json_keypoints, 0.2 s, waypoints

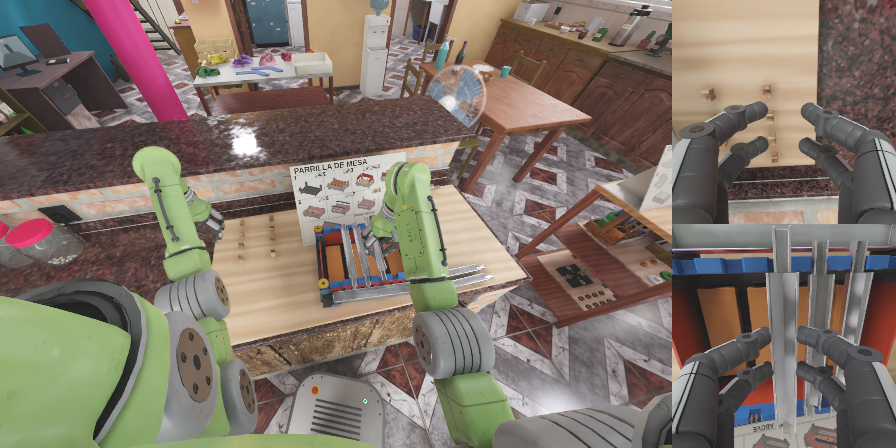R 487 -44 1102, -6 11 -99, -29 95 13, 17, tips 19 -16 146, 18 17 146, -18 17 145, -18 -16 146. L 439 465 1114, 0 0 -100, -29 96 0, 29, tips 19 22 147, 18 -22 147, -18 -22 147, -18 23 146. Base. Camera 108 15 1667, 62 11 -78, 17 -99 0
{"right": {"points": [493.8, -57.8, 1220.5, 492.1, -61.7, 1099.2, 481.1, -26.4, 1103.9], "thumb": [18.6, -16.2, 145.8], "index": [18.4, 17.0, 145.8], "middle": [-18.4, 16.9, 145.5], "ring": [-18.4, -16.4, 146.0]}, "left": {"points": [439.0, 465.1, 1234.0, 432.3, 488.0, 1113.9, 446.4, 441.5, 1114.1], "thumb": [18.6, 22.1, 146.6], "index": [18.4, -22.5, 146.8], "middle": [-18.4, -22.5, 146.8], "ring": [-18.4, 22.6, 146.3]}, "base": [0.0, 0.0, 0.000]}

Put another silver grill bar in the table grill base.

{"right": {"points": [494.0, -57.4, 1219.1, 489.9, -53.9, 1098.7, 483.3, -32.6, 1101.6], "thumb": [18.6, 10.2, 131.8], "index": [18.4, -20.0, 123.9], "middle": [-18.4, -19.8, 124.6], "ring": [-18.4, 20.5, 123.9]}, "left": {"points": [438.9, 464.9, 1234.0, 432.3, 487.7, 1114.0, 446.3, 441.5, 1114.1], "thumb": [18.6, 22.3, 146.6], "index": [18.4, -22.4, 146.9], "middle": [-18.4, -22.4, 146.9], "ring": [-18.4, 22.0, 146.2]}, "base": [0.0, 0.1, 0.000]}
